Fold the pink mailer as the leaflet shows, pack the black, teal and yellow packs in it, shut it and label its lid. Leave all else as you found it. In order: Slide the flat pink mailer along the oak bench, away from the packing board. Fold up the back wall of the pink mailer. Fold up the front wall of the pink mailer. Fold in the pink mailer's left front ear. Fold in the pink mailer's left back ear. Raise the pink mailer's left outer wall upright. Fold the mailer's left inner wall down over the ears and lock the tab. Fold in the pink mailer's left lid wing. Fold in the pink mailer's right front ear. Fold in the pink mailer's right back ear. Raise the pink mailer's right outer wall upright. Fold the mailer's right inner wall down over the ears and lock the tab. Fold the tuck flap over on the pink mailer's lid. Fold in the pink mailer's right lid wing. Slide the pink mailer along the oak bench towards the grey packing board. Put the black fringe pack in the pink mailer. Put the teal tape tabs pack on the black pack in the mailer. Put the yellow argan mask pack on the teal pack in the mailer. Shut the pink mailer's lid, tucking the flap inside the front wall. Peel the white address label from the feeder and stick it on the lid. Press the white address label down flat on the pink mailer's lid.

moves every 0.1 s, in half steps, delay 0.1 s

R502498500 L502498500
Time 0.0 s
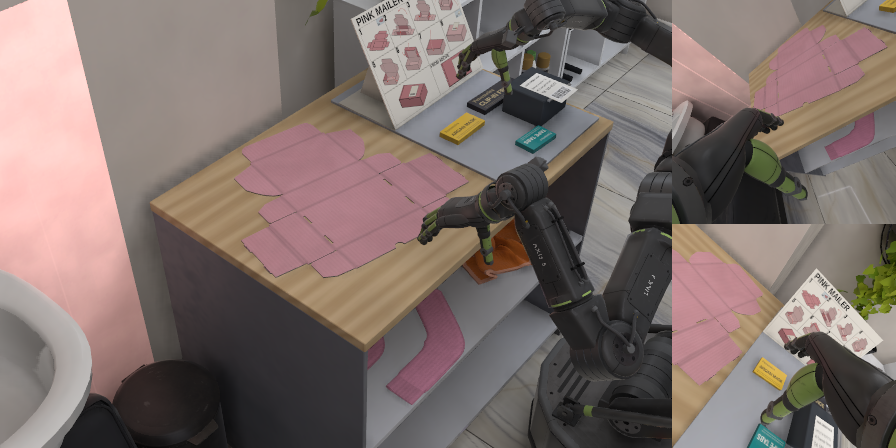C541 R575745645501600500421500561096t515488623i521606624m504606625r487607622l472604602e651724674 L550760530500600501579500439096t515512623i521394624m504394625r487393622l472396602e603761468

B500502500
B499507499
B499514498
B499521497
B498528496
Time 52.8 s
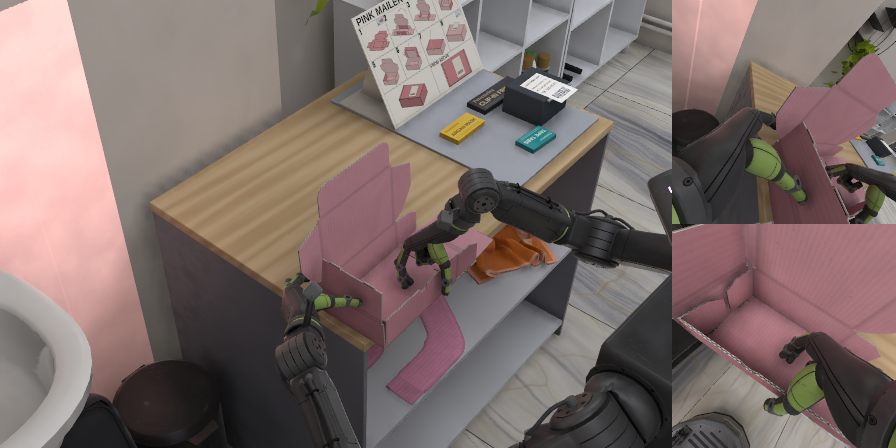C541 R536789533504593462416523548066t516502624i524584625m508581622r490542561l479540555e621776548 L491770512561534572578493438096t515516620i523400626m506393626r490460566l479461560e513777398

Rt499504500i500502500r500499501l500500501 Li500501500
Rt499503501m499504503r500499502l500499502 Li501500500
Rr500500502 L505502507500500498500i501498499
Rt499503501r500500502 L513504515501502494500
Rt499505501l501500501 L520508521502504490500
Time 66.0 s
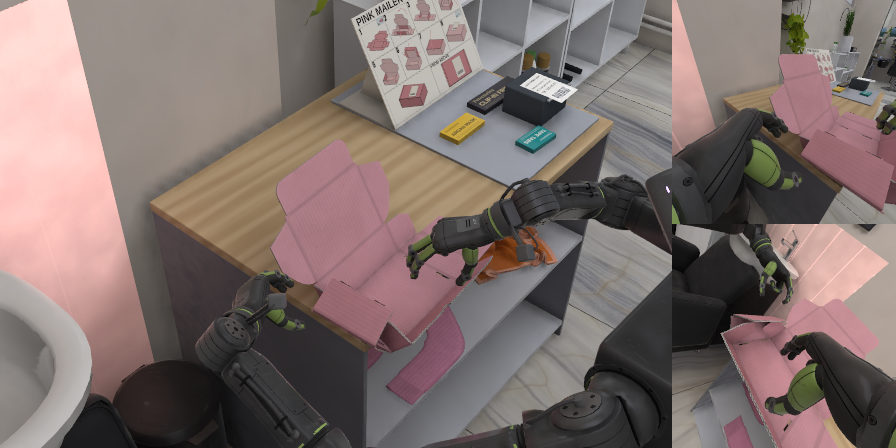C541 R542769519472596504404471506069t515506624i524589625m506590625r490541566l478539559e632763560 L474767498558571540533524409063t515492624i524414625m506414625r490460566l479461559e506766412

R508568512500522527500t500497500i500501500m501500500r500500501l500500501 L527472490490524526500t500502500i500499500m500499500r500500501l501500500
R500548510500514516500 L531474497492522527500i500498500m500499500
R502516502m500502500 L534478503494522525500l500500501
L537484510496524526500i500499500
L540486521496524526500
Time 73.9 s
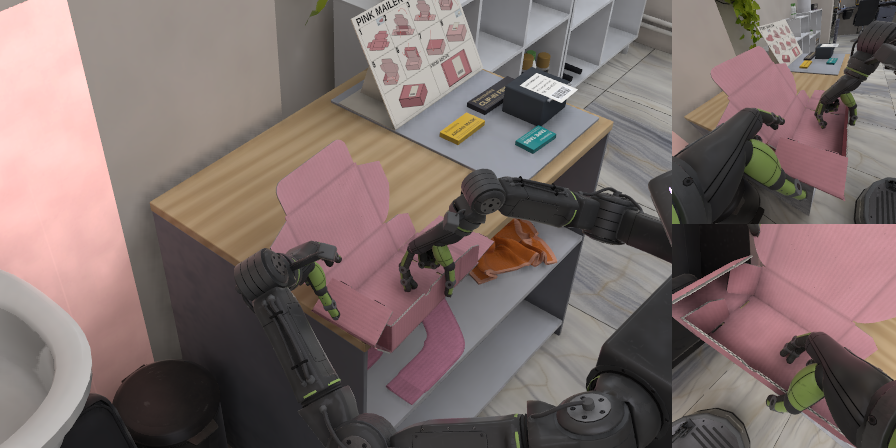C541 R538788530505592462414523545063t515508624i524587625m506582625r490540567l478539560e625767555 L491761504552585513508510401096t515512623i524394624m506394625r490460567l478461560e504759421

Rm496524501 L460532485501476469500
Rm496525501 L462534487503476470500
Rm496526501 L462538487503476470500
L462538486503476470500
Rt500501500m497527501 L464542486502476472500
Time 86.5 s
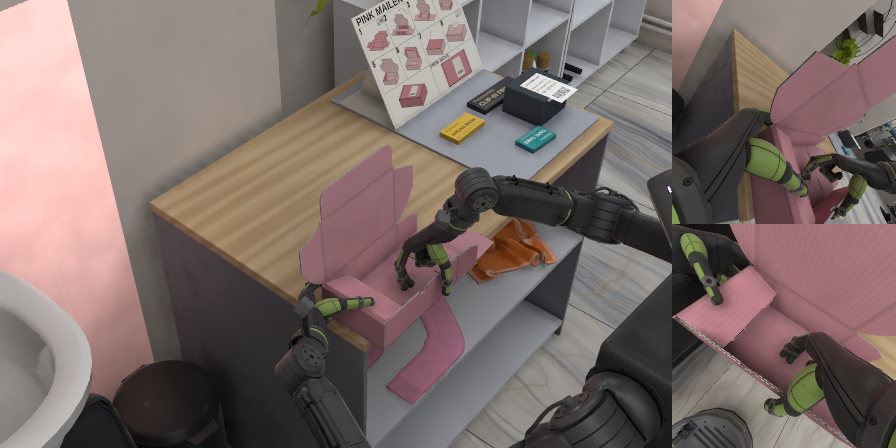C541 R536788532506592461416526548067t515502624i524586625m507581623r490540565l479540559e623766555 L498778518574514565567484427096t518509623i523392623m506394625r490460566l478461560e520788408

R493488494508512518500t500493501i500509501m499516503r500500501 L505508503502502502500t495499500
R490476492510516527500t500488500i500516500m500523502l500499501 L507508504
R490468490512518531500t500489498i500515498m500519499 Li500501500r499499500
R490468490512516531500t500493498i500509498m500510499 L506506501502502500500i500503501
R490470488512514531500t500497499i500503499 Li500504501
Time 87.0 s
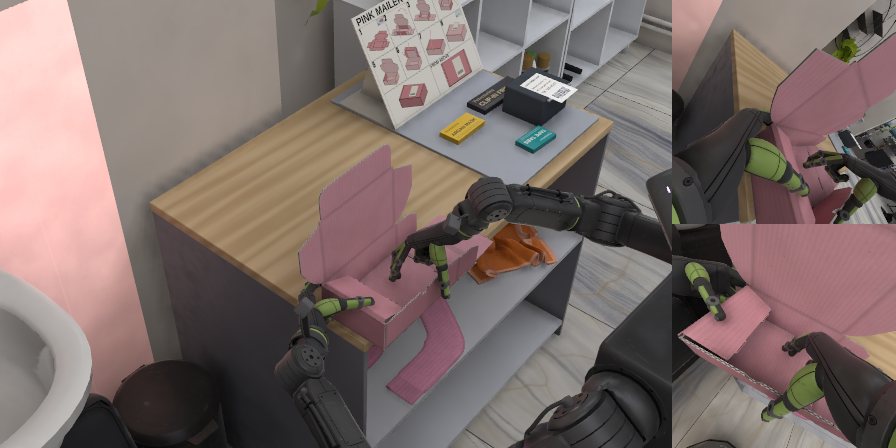C541 R533784530486594469419507558096t515489623i524603625m506602626r490540566l478539559e626769555 L498779518574514565567485427096t520509623i523395624m506394625r490460566l478461560e520789408

R487472483511508533500t501499500m500501500 Lt493500500i500505502
R485476476510502537500 Li500504501r500500501
R482480471506498536500t500501501 Lt492500499i500504501
R478482469504496536500t500502501 Lt492499499
R469488463494494529500e496526481 Li500503501r501500501
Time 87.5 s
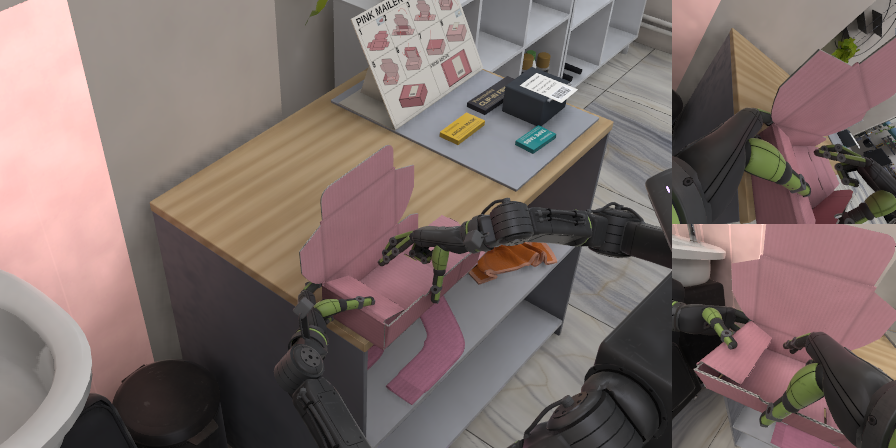C541 R528777526455587479425477562096t515486622i524606624m506606625r490540566l478539560e629775553 L498779518575514565566485427096t521510623i523400626m506394625r489460566l478461560e520789409

R460498458482494518500e480522477 Li500503501
R463508471474494505500 Le499500496
R479516491475496494500t500502501 Lr500499500
R489520504476498489500 Lt493499500i500501500
R493524503476498489500t500505502
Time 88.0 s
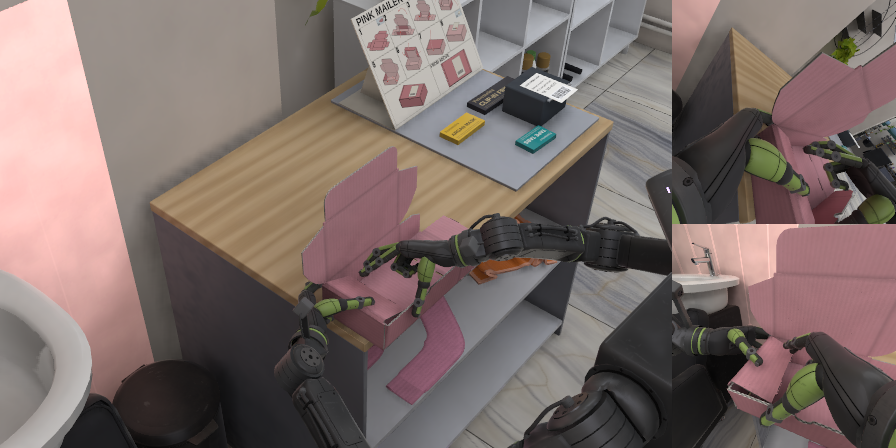C541 R519777517446576464426477563096t515485622i524606624m506606625r490540566l478539560e626780548 L498779518575514565566485427096t520509623i523403626m506394625r490460567l478461560e519788408

R494524501475498490500 Lt493499500i501500500
R494528499474500490500t499505502 Lr500500499
R489530494479500493500 L506500501
R485532486484500499500t497506502 L506496501498500500500t493500499i499500500
R480530481489500502500t497510503 L506492501r499501500
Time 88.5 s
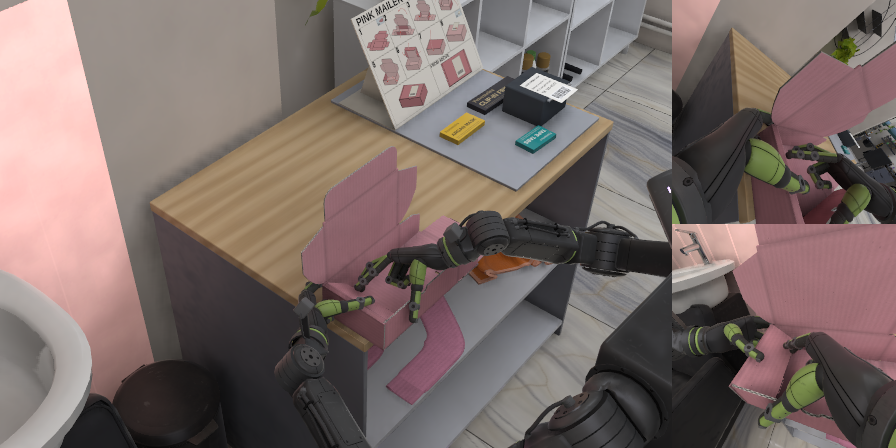C541 R517783516453570446424498564096t517482621i524606624m506607625r490540566l478539560e625782546 L498779518575514565566485427094t520507624i524402626m506394625r490459566l478461560e519788408

R476524478t496512504 L507490504498502498500t494501499
R475518476t496511503 L509490504498502498500
R473514472502500502500t496511503 Lt494501500
R479508475 Lt499501500
R485502484t497510503 Li499503501
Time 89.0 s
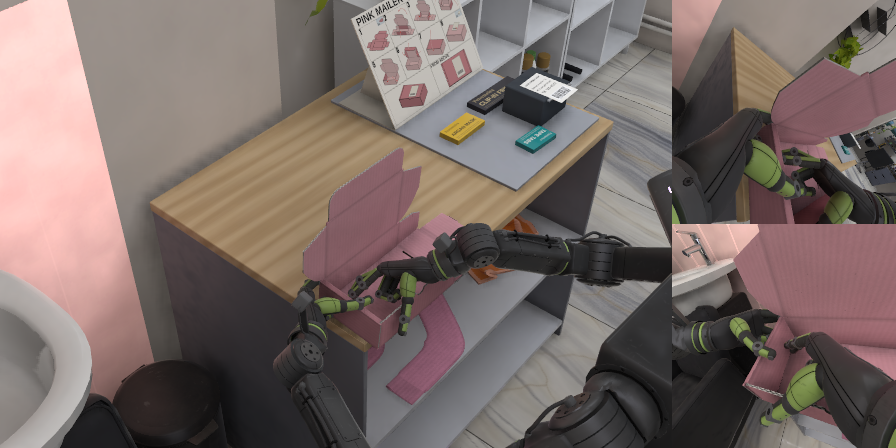C541 R512785510452567443424500565096t515486622i522607624m506606625r490540566l478539560e621784542 L498777518575515565566483427095t513507623i524400626m506394625r490460567l478461560e518786408

R488496491i502498501 Lr500501499
R492490492t500509503i503498501 Lt501500500i499504501
R493490492i504497501
Rt502510503 Li499506501r501500498
hold
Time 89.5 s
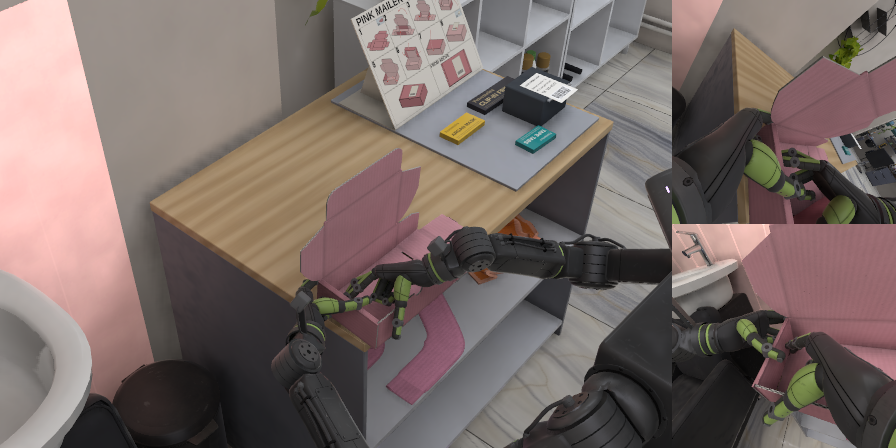C541 R510784508452567444425501566096t512488623i520608623m506606625r490540566l478539560e618784540 L497777518575515565566483427096t514508623i524399626m506394625r490460567l478461560e518786408

Rt503508502i505496502 Lt501500500i499506502
Rt503507502
Rt503505502i506495502
R497494497 Lt500503500
Rt502505501i507496501 Lt500504500i498508501r499500501
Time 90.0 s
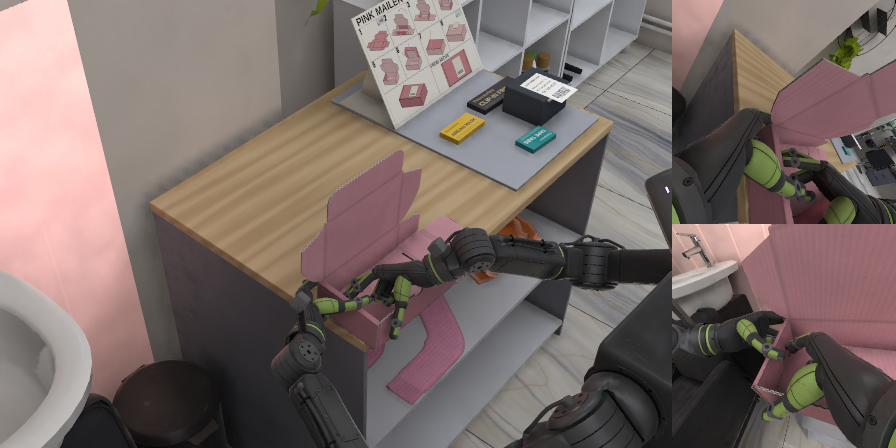C541 R510784508451567444425500566096t515488623i521606624m506606625r490540566l478539560e619784540 L497777518575515565567483427096t515508623i524398626m506394625r491460565l478461560e518786408

Ri507496501 Li498507501
Rt501509503i508496502
Rt501511504 Li498505502
Ri508495502 Li498507502
Rt500508502 Li498506501
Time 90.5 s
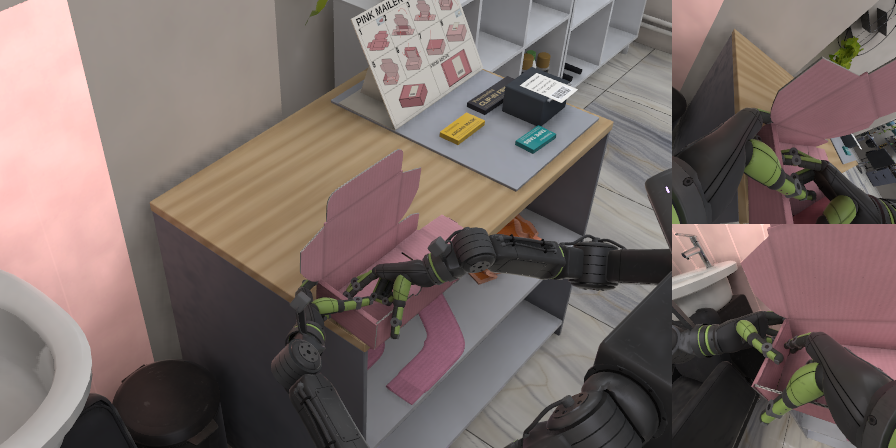C541 R510784508451567445425500567096t516489623i523605624m506606625r490540566l478539560e619784540 L497777518574515565567483428096t515512623i524398625m506394625r490460566l478461560e518786408

Rt499507502 L520500504
Li498505501
Rt499504501 Li498506502
Rt499505501i507498500 Li499507502r500499500
Li499507501
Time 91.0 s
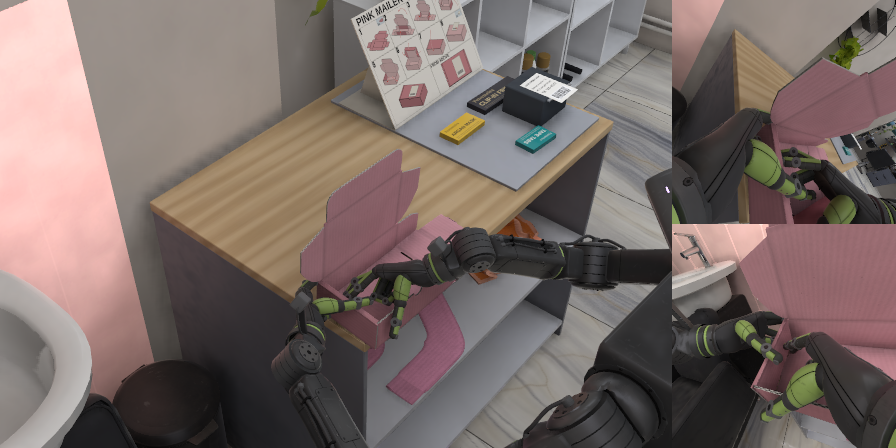C541 R510784508450567445426500567096t516489624i523604625m506606625r490540566l478539560e619784540 L497777518574515565567483428096t515512623i523400626m506394625r490460566l478461560e518786408

Rt499504501i507500500 Lr499499501
Li499504501
Rt498503501i508502499
Ri508502499 Li499505501r500500501
Rt499503501
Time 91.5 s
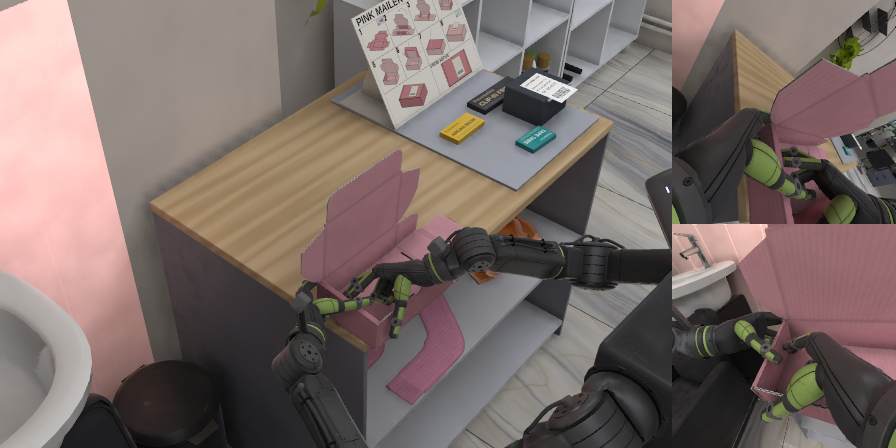C541 R510784508450567445426500567096t515489623i524603625m506606625r490540566l478539560e619784540 L497777518574515565567483428096t515512623i524400626m506394625r490460566l478461560e518786408

Rt499504501i508503499
hold
Ri508503499
Li499506501
Ri508504498
Rt500501500
hold
Ri508505498
Ri508506497
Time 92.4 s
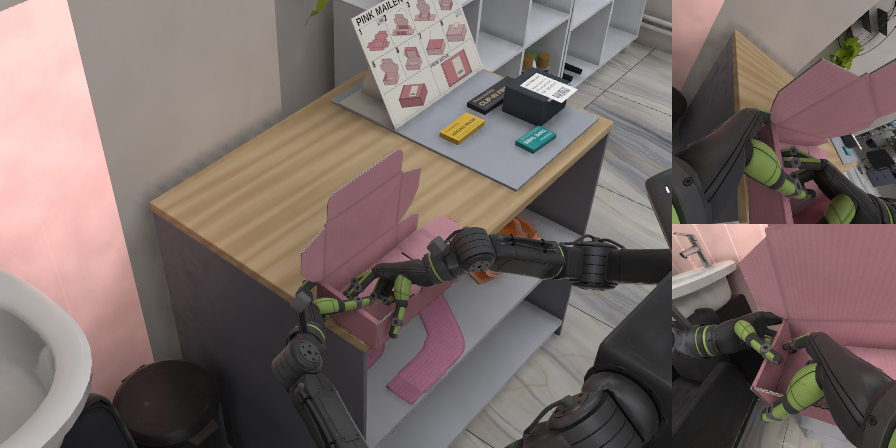C541 R510784508451567445426500567096t515490623i524603625m506606625r490540566l478539560e618784540 L497777518574515565567483428096t515512623i523403626m506394625r490460566l478461560e518786408

Rt499500499i508507497
hold
Rt499501499i508507497
Rt500503501i508508497
hold
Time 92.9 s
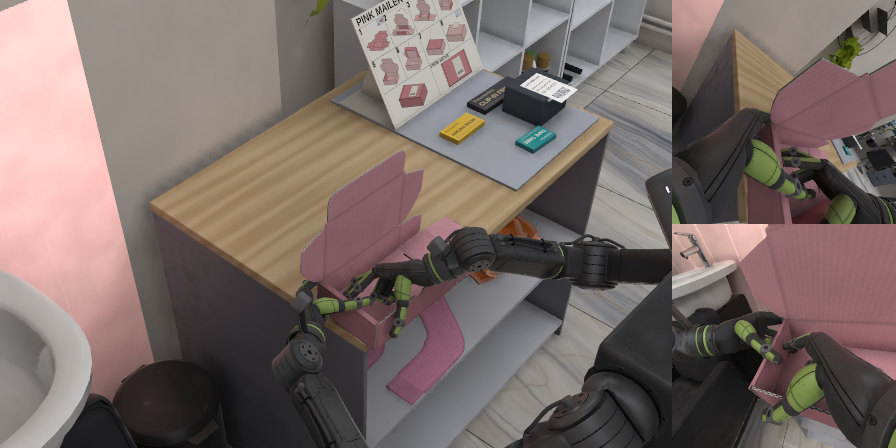C541 R510784508451567445425500567096t515490622i524604625m506606625r490540566l478539560e618784540 L497777518574515565567483428096t515512623i523403626m506394625r490460566l478461560e518786408

hold
hold
Ri507505498
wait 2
Rt499501500 Lr501500500
Ri507503499
hold
Ri507502499
hold
Rt499501500i506501499
Lr499500500
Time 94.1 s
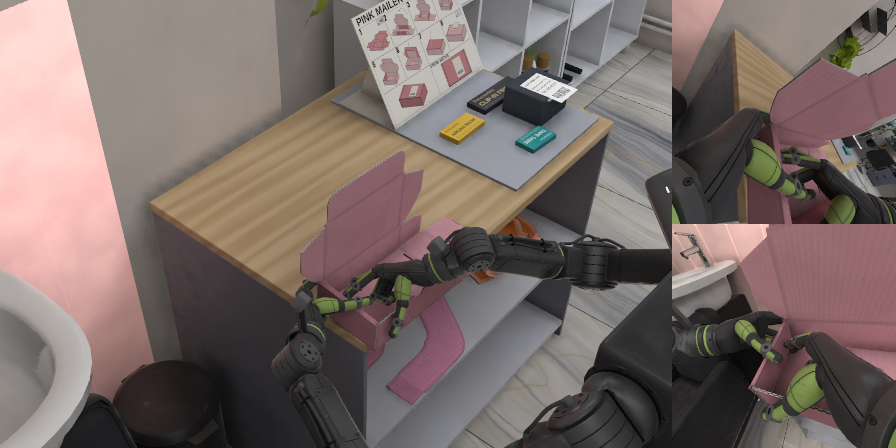C541 R510784508451567444425500567096t516491623i524608624m506606625r490540566l478539560e618784540 L497777518574515565567483427096t515512623i522404626m506394625r491460566l478461560e518786408

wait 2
Ri506499500
Ri506498501
Ri505497501
Ri505495501
Ri505494502
Ri505492502 Li500505501r500499501
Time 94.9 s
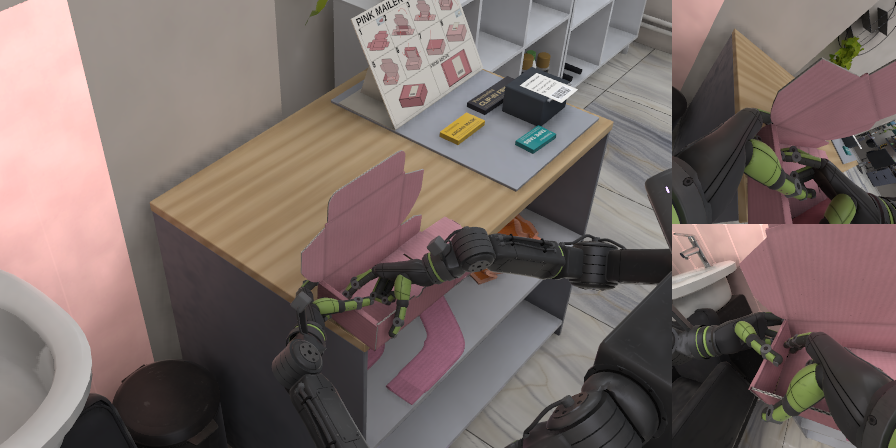C541 R510784508450567445426500567096t515491623i524607623m506606625r490540566l478539560e618784540 L497777518574515565567483428096t515512623i523404626m506394625r490460566l478461560e518786408

Ri504491503
Ri504489503
Ri504488503
Ri504487503
Ri504486503
Ri503486504
hold
Ri504487503 Li499505501
hold
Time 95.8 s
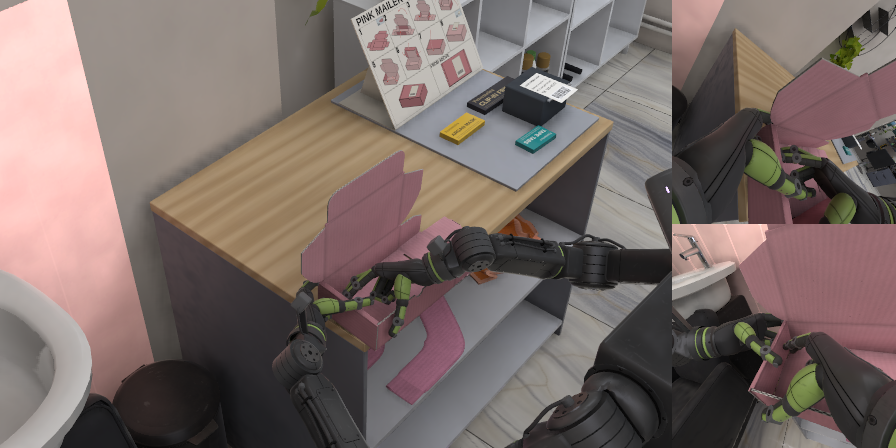C541 R509784509450567445426500567096t515490623i523603625m506606625r490540566l478539560e618784540 L497777518574515565567482428096t515512623i523404626m506394625r490460566l478461560e518786408

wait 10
Lr500499502
hold
hold
hold
hold
hold
Li500505501
Lr499499502
hold
hold
hold
hold
Lr500498502
hold
hold
hold
hold
hold
hold
hold
Lr499499502
hold
hold
Lr500499502
Rt500502500
hold
hold
hold
hold
hold
hold
hold
hold
hold
Rt499501500 Lr500500502
hold
hold
Rt498501501
hold
Lr500499501
hold
hold
Rt499505501 Lr499498501
Rt499504501
hold
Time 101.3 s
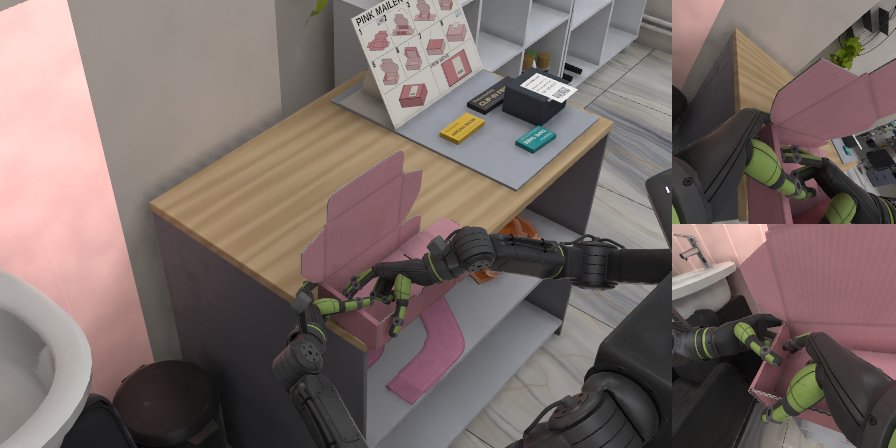C541 R509784509450567445426500567096t515490623i523602625m506606625r490540566l478539560e618784540 L497777518574515565567482428096t515512623i523404626m506394625r490459566l478461560e518786407

Rt500502500
Lr500499502
Li499505501
Rt500502501
hold
Rt499503501
L515502505
R498502489 L513512505
R498508489 L513520507r500500502
R500510490 L513528505t499500500
R500510490 L513528505
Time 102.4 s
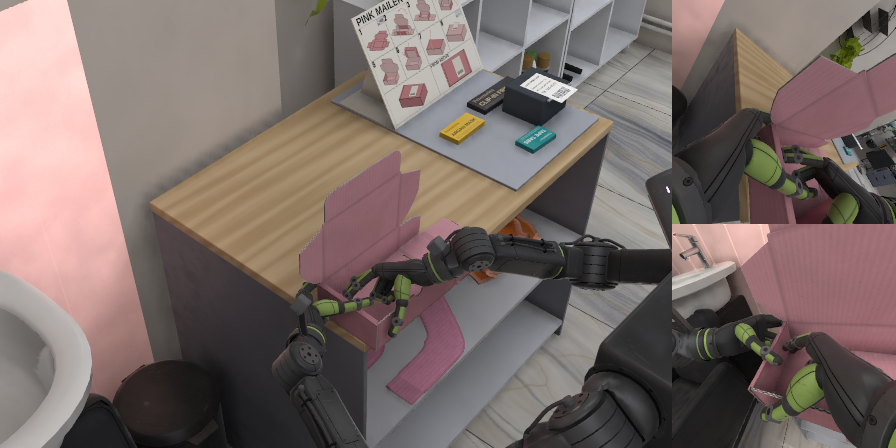C541 R509784509450567445426500567096t517491623i523601625m506606625r490540566l478539560e619784540 L497778518574515565567483428096t518512623i523403626m506394625r490460566l478461560e518787408

Rt497502500 Lt493499500
L516520503t489497500r500499501
Rt496502500 Lt487497500i498505501
Rt496501500 Lt486497500
Rt495501500i503490502 Lt485498500
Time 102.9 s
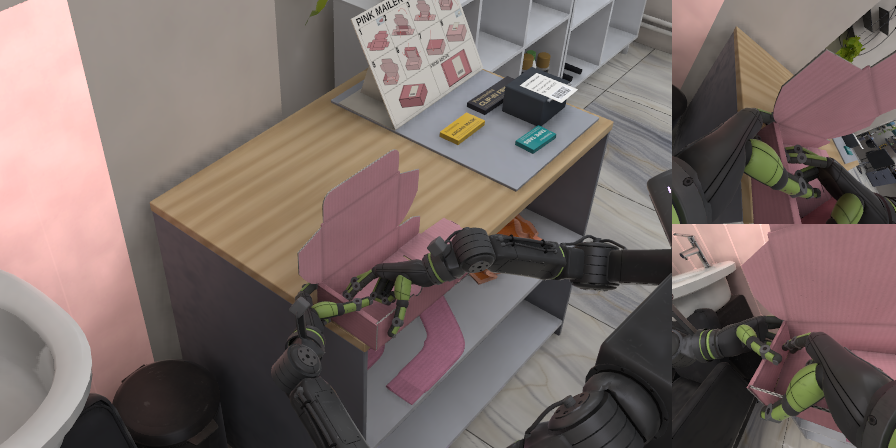C541 R510785509450567445426500567096t517492623i524601625m506606625r490540566l478539560e619784540 L497780518574515565567482428096t524513623i524404626m506394625r490460567l478461560e519787408

Lt484498500i498505501r500499500
Ri502490502 Lt483497499
Rt495501500 Lt482496499
Lt482495499
hold
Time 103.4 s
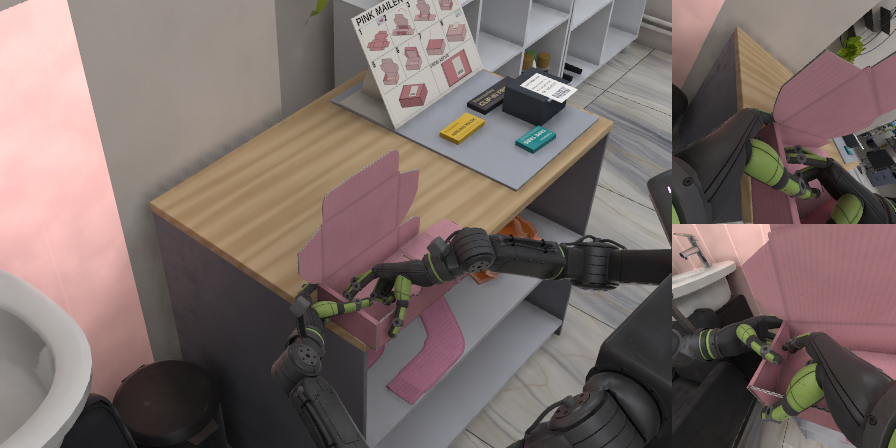C541 R510785509450567445426500567096t516491623i524601625m506606625r490540566l478539560e619784540 L497780518574515565567482428096t521513623i523403626m506394625r490459567l478461560e519787408

Lt485496499r499500500
Lt481494499
Lt483493499r500501500
Lt484492500r500501499
Lt491493501
Lt488493501
Lt489493501
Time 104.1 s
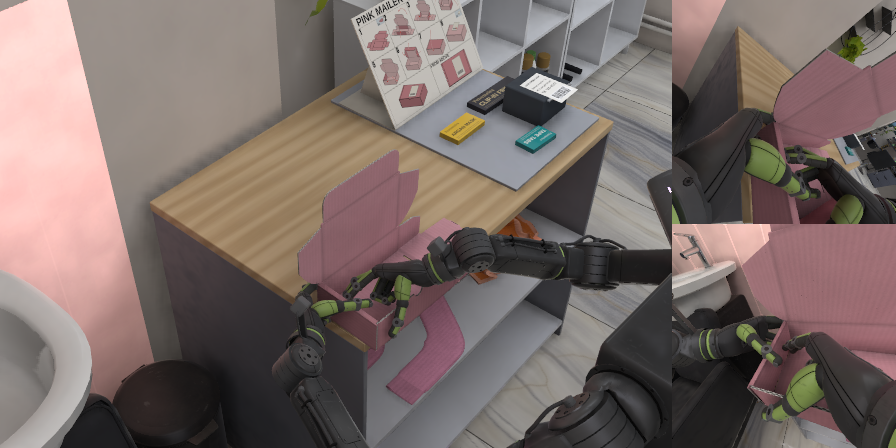C541 R510785509450567445426500567096t515491623i524602625m506606625r490540566l478539560e619784540 L497780518574515565567482428096t520514622i523403626m506394625r490460567l478461560e519787408

Ri502490502 Lt490494501
Lt491494500
Lt492494500
Lr501500499
Lr501500499
Lt491496501r501500499
Rt497501500
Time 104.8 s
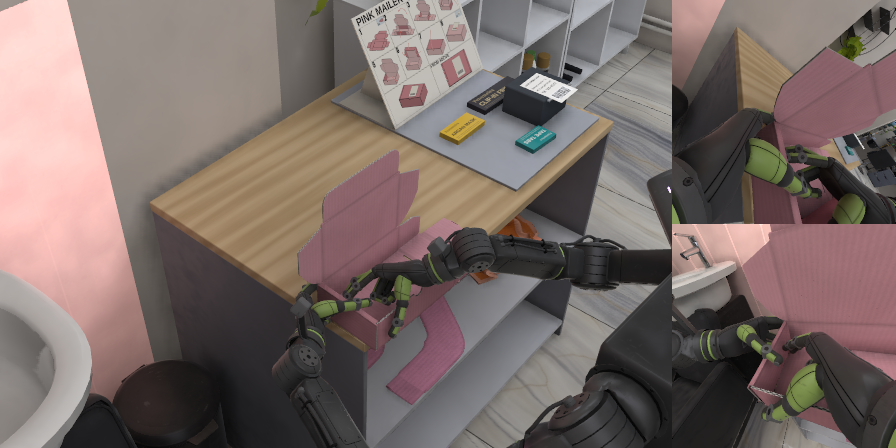C541 R510785509450567445426500567096t515491623i523601625m506606625r490540566l478539560e619784540 L497780518574515565567483428096t523513622i523403626m506394625r491460566l478461560e519788408

hold
hold
hold
hold
Lr499500500
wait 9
Lr500499501
hold
hold
Lt490496500
hold
hold
Lr501499501
hold
hold
Lr500500501
hold
hold
Lr499500501
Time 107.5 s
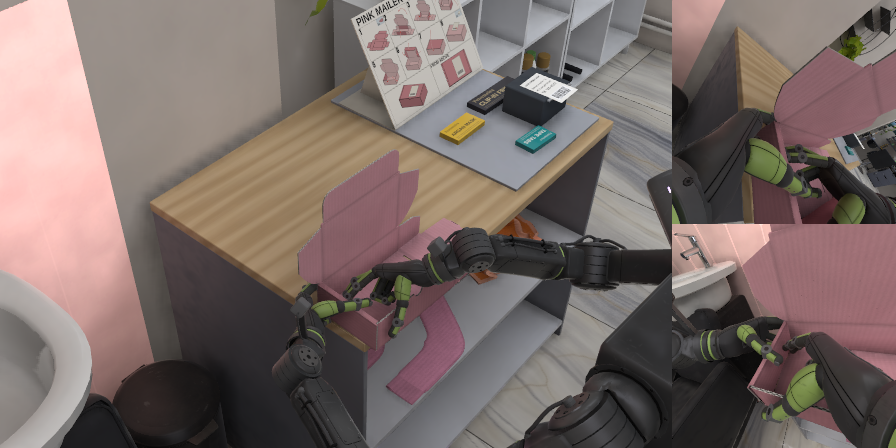C541 R510785509450567445426500567096t515491623i523601625m506606625r490540566l478539560e619784540 L497780518574515565567483428096t522513622i523403626m506394625r491460566l478461560e519787408

hold
hold
Lt490495501
hold
hold
Lr500499500
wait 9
Lr499500501
hold
hold
hold
hold
hold
Lr501500500
hold
hold
hold
R498510489497494497500 L515514505506504501500
R497512487493494492500 L515514507509504506500
R495514487492492492500e491490502 L514514509510504508500r499500501
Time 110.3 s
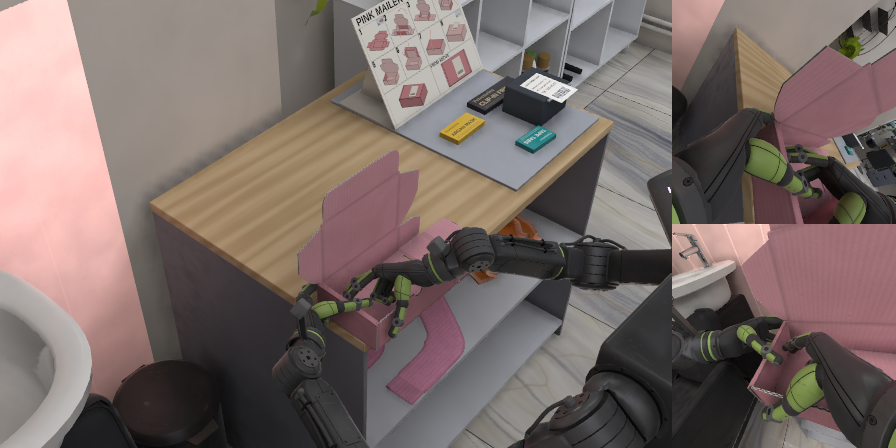C541 R510785509451567444426502567096t515491623i523601625m506606625r490540566l478539560e618784540 L497780518574515565567484427096t524513622i522403626m506394625r491460566l478461560e519788408

R495516485492492492500 L514514509510504508500t488495501
Ri503490502 Lr499499501
Lt486495501i501506502r499499501
Ri503491502 L516512510
Lr499499502
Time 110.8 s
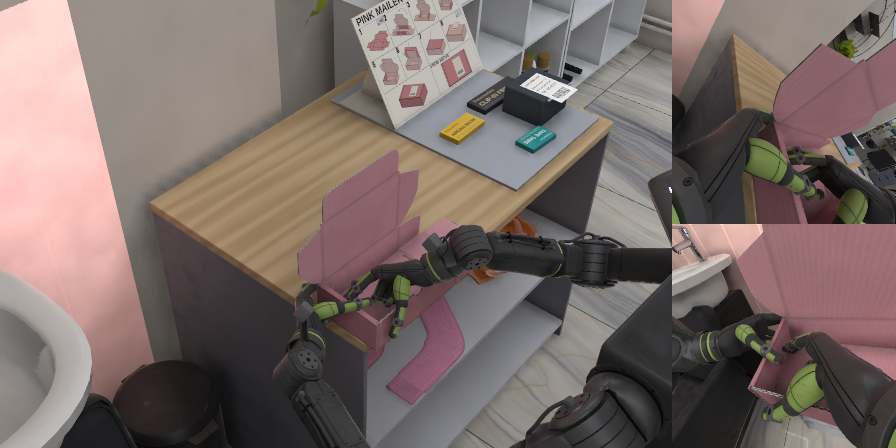C541 R510785508453566442426507567096t515491623i522599626m506606625r490540566l478539560e618783540 L496781518574516566568489427096t529513622i522401626m506394625r490460565l478461560e520789409

hold
Ri504492501 Lr500498502
R495512487 Li500508502
Ri504492502
Ri504492502 Li501508501r500498503
Li501508502
hold
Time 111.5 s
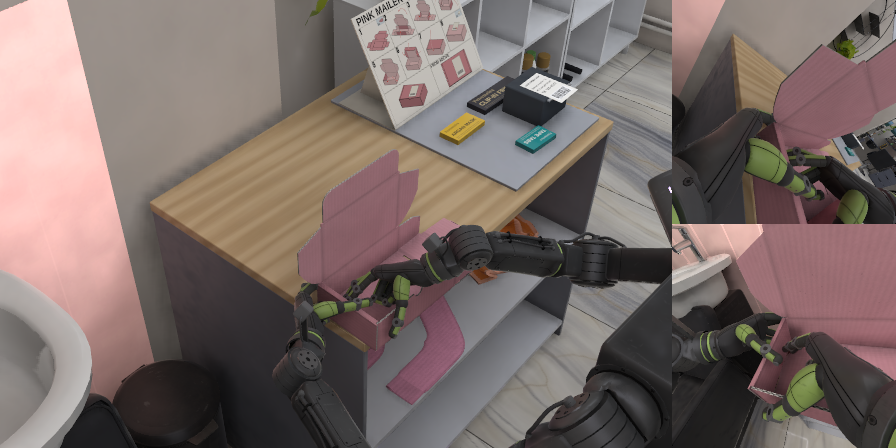C541 R510785508453566442426507567096t515491623i522599626m506606625r490540566l478539560e618783540 L496780519574516566568489427096t528514622i523402626m506394625r490460566l478461560e520789409

Li501506501
Ri505493501 Li500508502r499499502
hold
hold
Ri505491502 Lr500500502
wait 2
Ri505492501
Li500507501
hold
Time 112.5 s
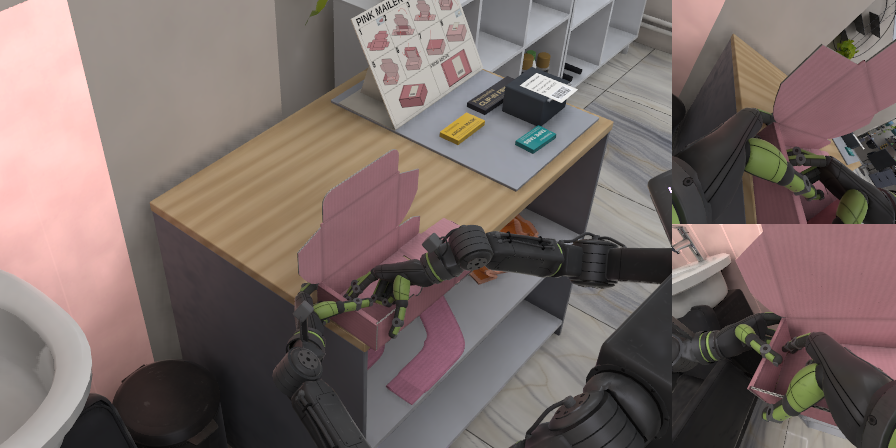C541 R510785508453566442427507568096t515491623i523599626m506606625r490540566l478539560e618783540 L496780519573516566568489427096t528515622i523400626m506394625r490460567l478461560e520789409

Ri505492502 Li501506501
Li501506502
Li500506502
Li500506502r500499500
Li500507501
hold
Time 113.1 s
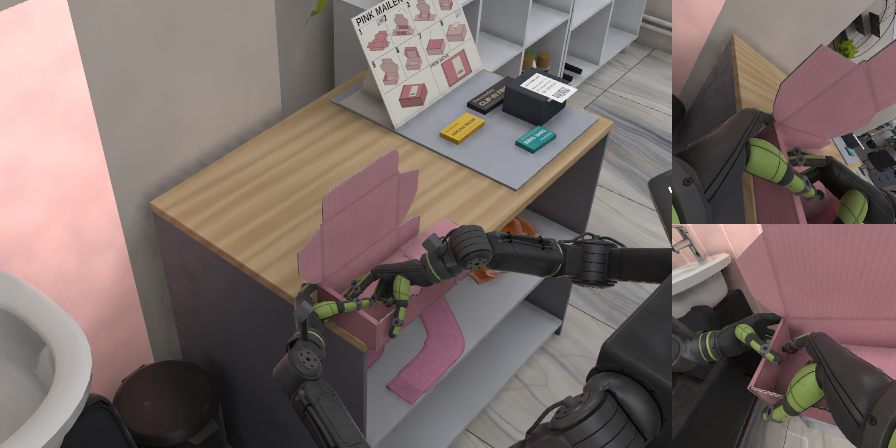C541 R510785508453566442427507568096t515491623i523599626m506606625r490540566l478539560e618783540 L496780519573516566568489427096t528515622i523399626m506394625r490460566l478461560e520789409

Lr499499501
Ri505493501
Li500509502
Li500508502
Li500507502
Ri505492502 Lr500500502
Ri505491502 Li499506501
Ri505492502 Li499505501
hold
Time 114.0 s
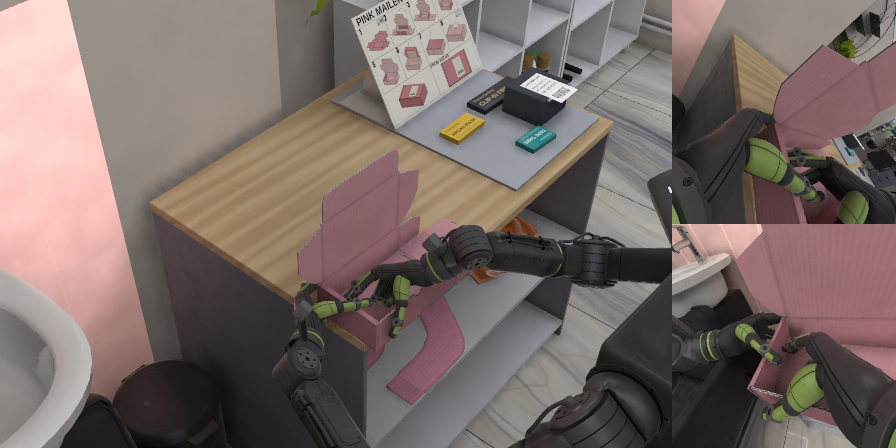C541 R510785508453566442427507568096t515491623i523599626m506606625r490540566l478539560e618783540 L496780519573516566568489427096t528516621i523396625m506394625r490460566l478461560e520789409

Ri505493501
Li500505502
Ri505494501
Li500504501r499499501
hold
Li501502501r500499499
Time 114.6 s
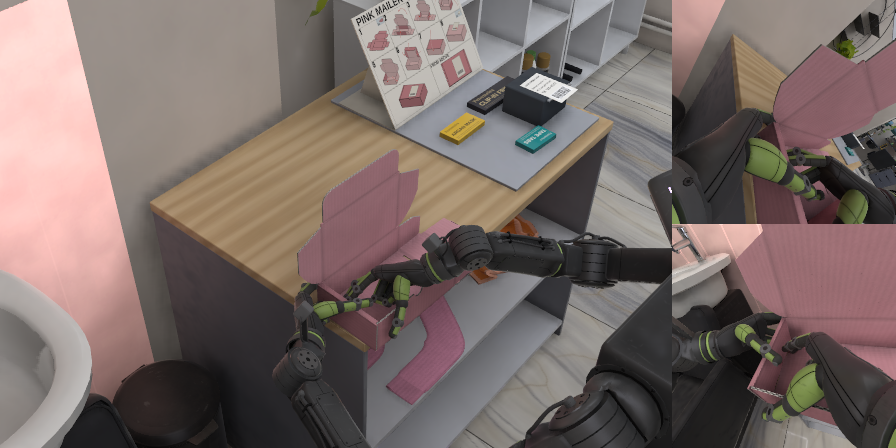C541 R510785508453567442427507568096t515491623i523599626m506606625r490540566l478539560e618783540 L496780518573516566568489427096t528515621i523397625m506394625r490459568l478461560e520789409

Lr500500499
Li501501500
hold
Lr500501499
Lr500501498
hold
Li499501500
Li499502501
Ri505493501 Li499503501r500501497
Li500503501
Li500504501r500502497
hold
Ri504492502 Li500503501
Li500503501
Li500504501
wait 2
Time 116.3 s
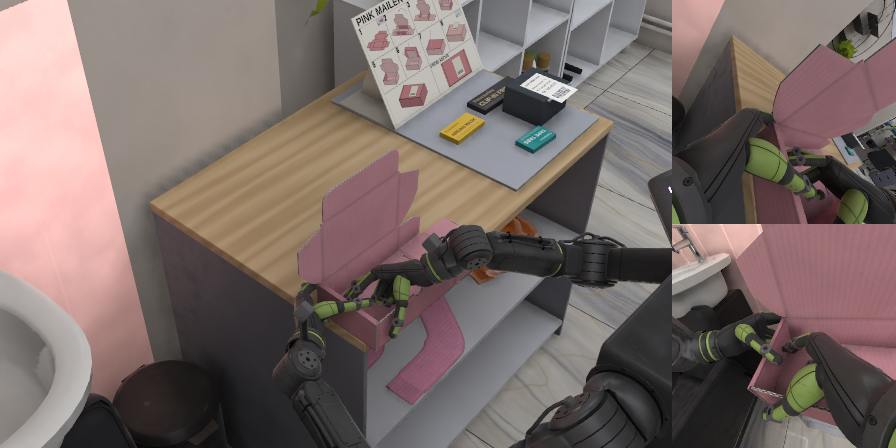C541 R510785508453566442427507568096t515491623i523599626m506606625r490540566l478539560e618783540 L496780519573516566568490427096t528515621i523400626m506394625r490460566l478461560e520789409

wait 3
Ri505493501 Li500503501r499500499
hold
hold
Ri505492502 Li499505501
Ri504491502 Li499505501
hold
Ri505492501
Lr500500499
Ri505493501 Li500504501
Ri504491502
Ri504492502
hold
hold
Lr500501500
hold
hold
Ri505493501
hold
Lr500499500
hold
Ri504492502 Li499505501
Ri504491502
Ri504492502
Li500505501
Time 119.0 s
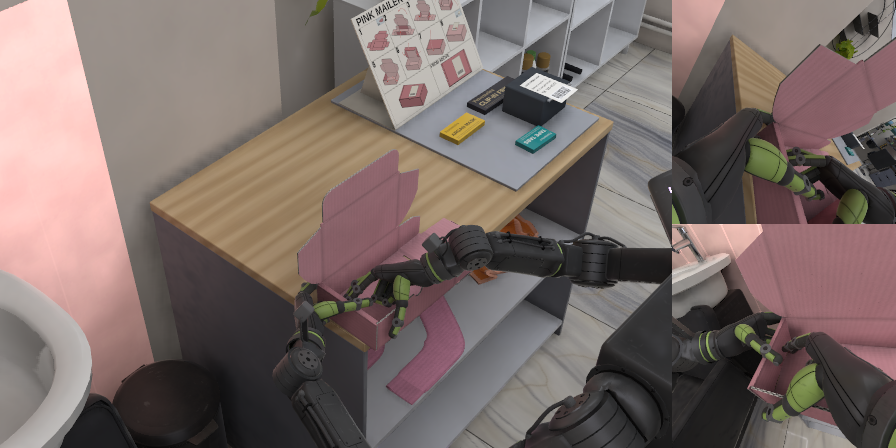C541 R510785508453566442427507568096t515491623i523599626m506606625r490540566l478539560e618783540 L496780519573516566568490427096t528514622i522403626m506394625r490460566l478461560e520789409

Lt486494501r499500500
Ri505493501
Li500505502
Ri505494501
Li500505501
hold
Li500509502
Lr500499502
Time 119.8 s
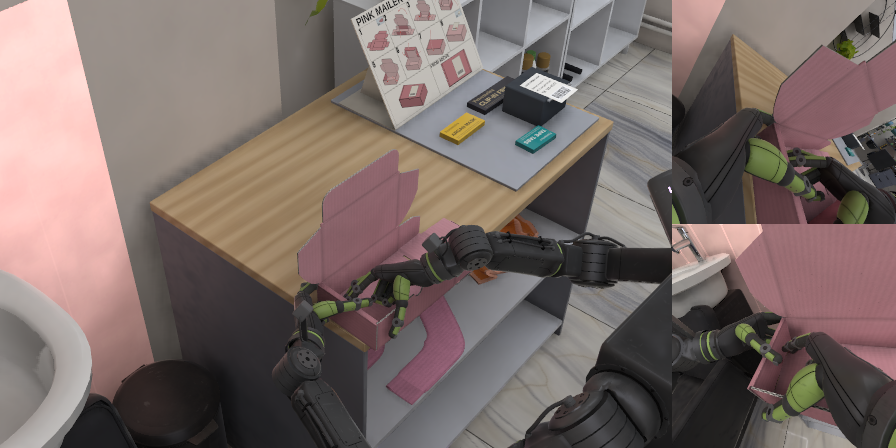C541 R510785508453566442427507568096t515491623i523599626m506606625r490540566l478539560e618783540 L496780519573516566568489427096t527516621i524397625m506394625r490460565l478461560e520789409

Li499508502
Li499507502
hold
Li500506502
Ri505493501 L519514506r500499502
Li500506502
Lr500499502
Li500506502
Ri504492502
Li500506502r499499502
Li500506502
hold
R495512485 Li500506502
R498512483 L516516510
R500512484 L514518511
